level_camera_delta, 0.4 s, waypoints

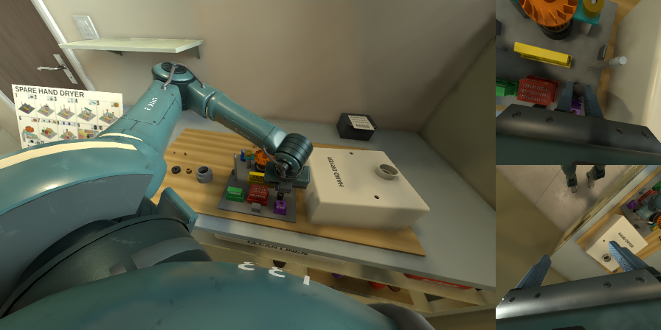R 347 50 92, 0 100 0, -74 0 67, 110. L 108 406 332, 8 94 33, 98 -1 -20, 21. Base. Head 42 43. Camera 484, 0 68 73, 100 0 0

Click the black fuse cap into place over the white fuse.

R500500500 L500524502500500500491 B500500500 E500500
